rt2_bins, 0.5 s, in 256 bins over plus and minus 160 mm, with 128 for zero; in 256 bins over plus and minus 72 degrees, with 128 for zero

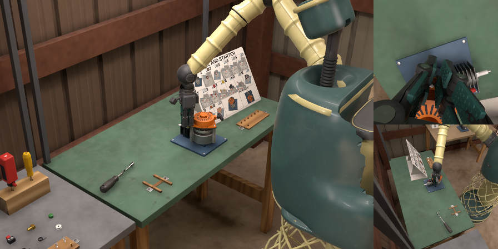R 704 -115 133, 0 -1 -100, 79 -61 0, 10. Base. Camera -509 1472 1279, 53 -69 -50, -79 -61 0

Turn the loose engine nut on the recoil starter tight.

0 128 128 128 128 128 127 198 128 128 128
